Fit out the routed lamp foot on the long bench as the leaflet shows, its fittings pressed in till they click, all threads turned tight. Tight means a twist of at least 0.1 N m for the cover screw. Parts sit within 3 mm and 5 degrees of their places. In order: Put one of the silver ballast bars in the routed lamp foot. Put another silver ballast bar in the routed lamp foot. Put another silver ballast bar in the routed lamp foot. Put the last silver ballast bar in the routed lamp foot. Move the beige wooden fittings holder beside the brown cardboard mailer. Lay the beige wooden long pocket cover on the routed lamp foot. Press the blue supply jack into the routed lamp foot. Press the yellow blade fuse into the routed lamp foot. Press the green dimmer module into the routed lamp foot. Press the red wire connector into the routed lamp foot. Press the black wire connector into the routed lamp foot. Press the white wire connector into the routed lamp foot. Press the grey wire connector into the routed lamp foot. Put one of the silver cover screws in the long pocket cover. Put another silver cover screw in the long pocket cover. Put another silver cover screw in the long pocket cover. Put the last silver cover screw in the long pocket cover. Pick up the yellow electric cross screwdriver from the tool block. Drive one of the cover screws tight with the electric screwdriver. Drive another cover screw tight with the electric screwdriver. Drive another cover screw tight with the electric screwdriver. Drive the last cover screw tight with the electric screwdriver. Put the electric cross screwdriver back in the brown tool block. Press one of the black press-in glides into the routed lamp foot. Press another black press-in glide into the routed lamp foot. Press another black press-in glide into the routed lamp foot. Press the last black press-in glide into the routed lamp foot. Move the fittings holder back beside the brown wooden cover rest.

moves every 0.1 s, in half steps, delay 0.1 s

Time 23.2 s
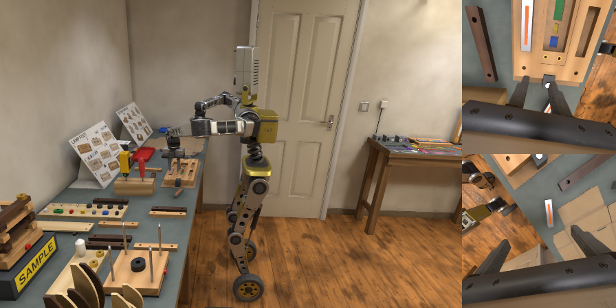C521 R453650718500600500405500532110e494589777 L431664603500600500599500487036e474586550

L535510408500514500503
L535516408500514500500
L533520412500512500500
L526528435499510498500
L515532460499508498500
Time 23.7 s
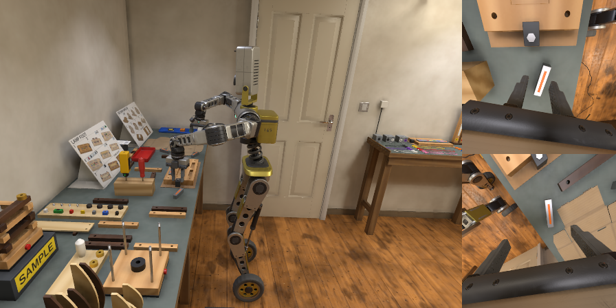C521 R453650718500600500405500532110e494590777 L440669581500600500597500475039e490589535

L506522482
hold
hold
hold
L498524497500502500500
L497544495500504500500
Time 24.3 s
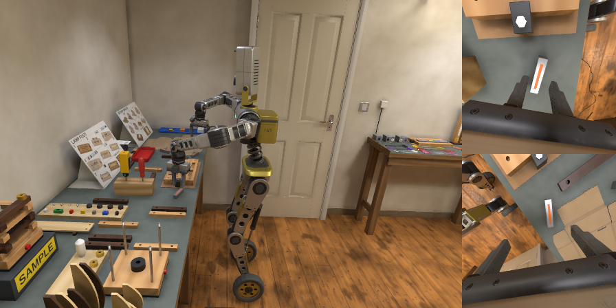C521 R453650718500600500405500532110e494590777 L441672578500600500596500473039e491591535

L500544496500504500500e490510506
L499530498
L500518500
L500512500
hold
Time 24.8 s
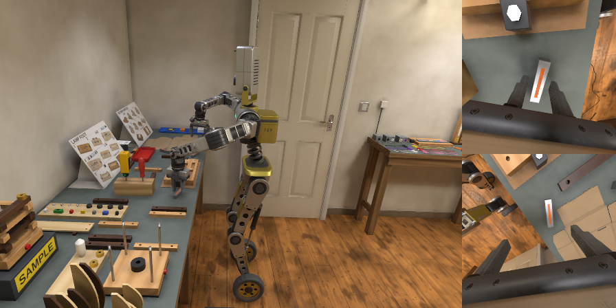C521 R453650718500600500405500532110e494589777 L440681578500600500596500471039e489593536

hold
L500500500500500500471
hold
hold
hold
